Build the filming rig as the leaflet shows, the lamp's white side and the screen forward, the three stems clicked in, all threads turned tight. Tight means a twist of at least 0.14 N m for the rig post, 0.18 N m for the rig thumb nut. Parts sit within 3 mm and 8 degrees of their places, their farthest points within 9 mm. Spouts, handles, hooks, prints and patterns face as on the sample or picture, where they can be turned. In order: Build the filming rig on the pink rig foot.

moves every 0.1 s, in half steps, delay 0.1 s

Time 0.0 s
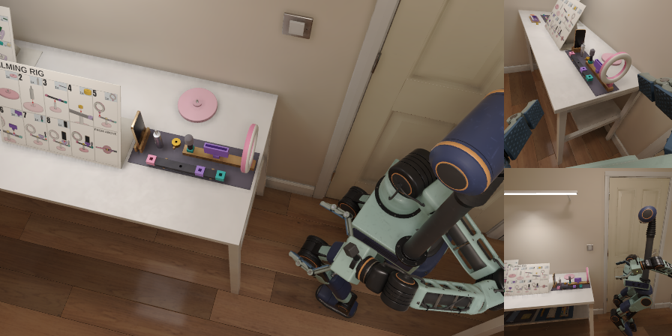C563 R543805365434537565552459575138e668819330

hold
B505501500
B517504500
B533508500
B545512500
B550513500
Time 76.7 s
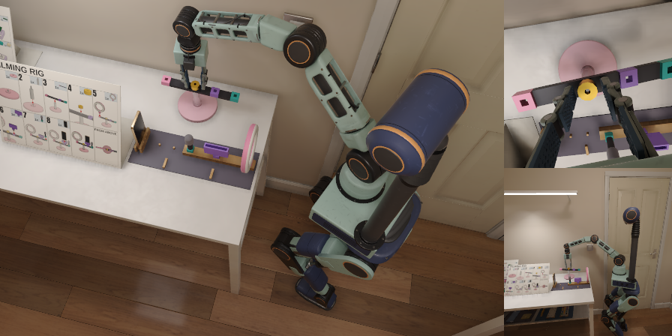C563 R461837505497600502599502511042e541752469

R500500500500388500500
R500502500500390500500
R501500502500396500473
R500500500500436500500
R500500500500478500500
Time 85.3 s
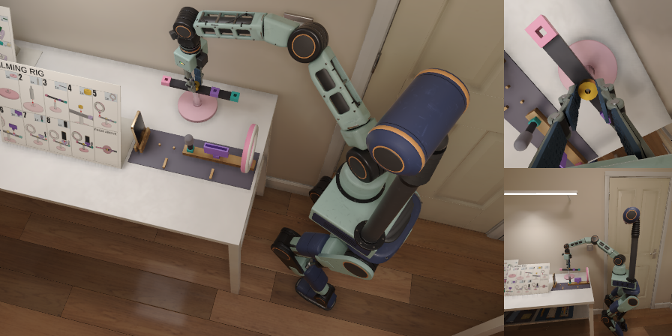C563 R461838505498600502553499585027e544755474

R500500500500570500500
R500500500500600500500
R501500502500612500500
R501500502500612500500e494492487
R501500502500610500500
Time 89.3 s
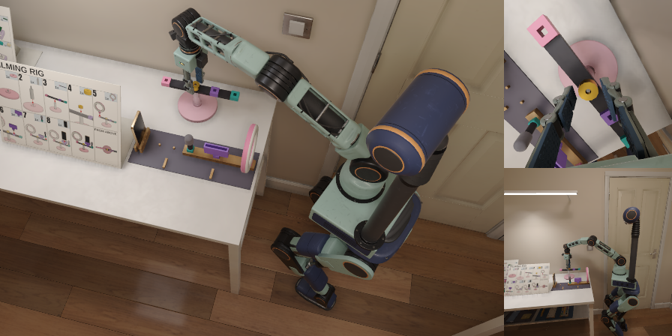C563 R461839505498600502549499587042e523752443

R499498498500392500500
R500500500500388500500
R500500500500388500500
R500500500500388500500
R500500500500388500500
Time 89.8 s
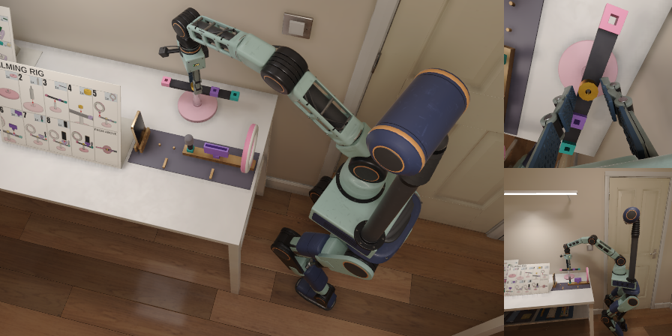C563 R461838504498600502453497588042e527750447

R500500500500388500500
R500500500500388500500
R501500502500390500500
R501500502500388500500
R500500500500388500500
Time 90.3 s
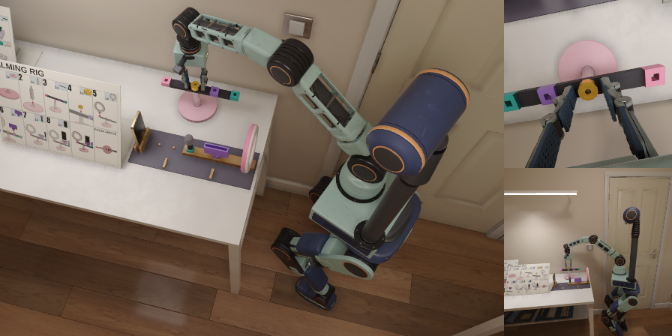C563 R461838505497600502400497493042e531749453

R500500500500388500500
R500500500500388500500
R500500500500388500500e516502526
R500500500500390500500
R500500500500390500500
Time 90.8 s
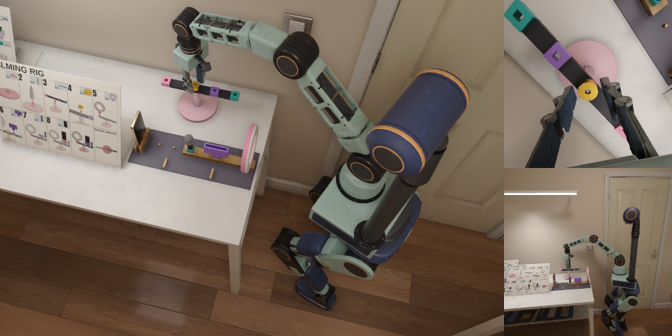C563 R461838505497600502457500410042e535749459

R502500499500390500500
R502500499500388500500
R500500500500388500500
R498500501500388500500
R501500502501388502500
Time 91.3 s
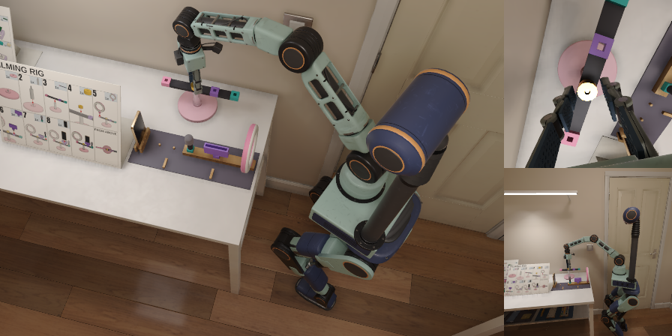C563 R461838505497600502556503417042e538750465

R501500502501390502500
R500500500500388500500
R499502498502388499500
R500500500500390500500
R500498500500388500500
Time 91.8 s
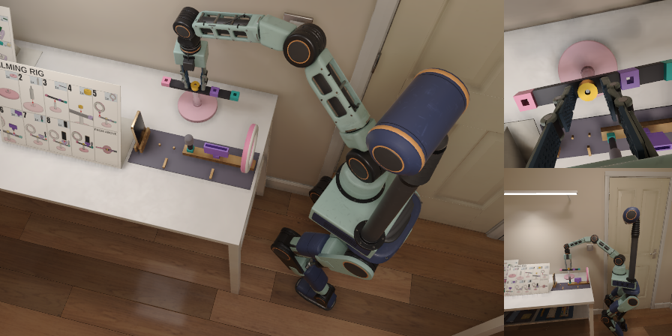C563 R461838505497600502600503496042e541752469

R501500502500388500500
R500502500500388500500
R500500500500396500473
R500500500500434500500
hold
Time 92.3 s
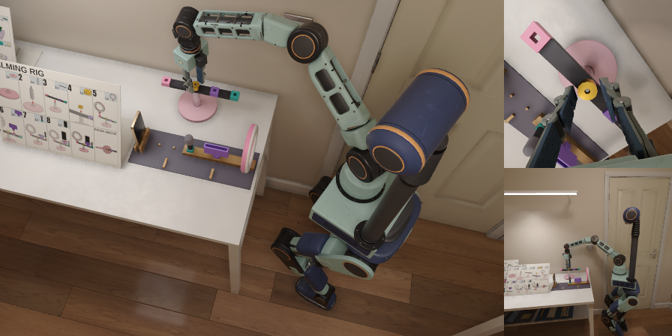C563 R461838505498600502556499583030e543755474

hold
hold
hold
R501500502500508500500
R500500500500544500500
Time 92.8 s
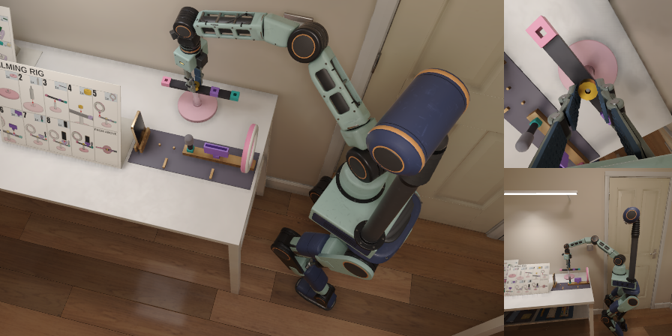C563 R461838505498600502555500583027e544755474

R500500500500584500500
R500500500500602500500
R500500500500606500500
R501500502500604500500e494492487
R501500502500604500500
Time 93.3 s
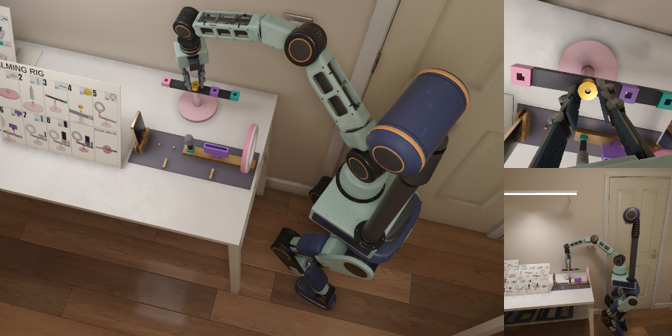C563 R461838505497600502600503508027e541752470

R501500502500606500500
R501500502500608500500
R501500502500604500500
R501500502500604500500
R501500502500606500500
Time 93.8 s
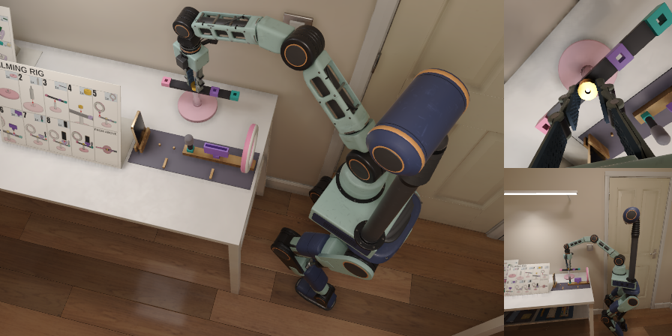C563 R461838505497600502569503427027e539751466

R503500500500606500500
R503500500500606500500
R502500499499606498500
R502500499499604498500
R502500499499606498500
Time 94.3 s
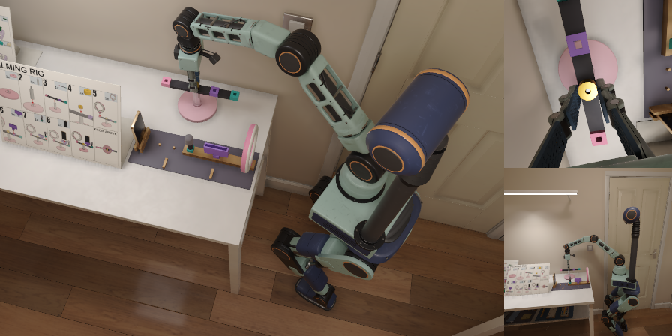C563 R461838505497600502467501405027e535749459

R502500499499606498500
R502500499500606500500
R502500499500604500500
R502500499498606501500
R502500499498606501500
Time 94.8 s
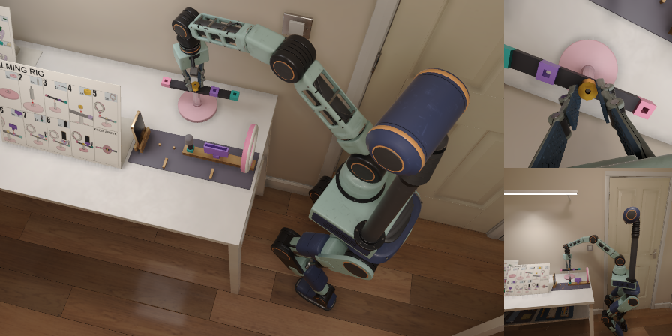C563 R461838505497600502403498476027e532749454

R502500499500604500500
R500500497500606500500
R500500497498606501500
R500500497500604500500
R499500498500606500500
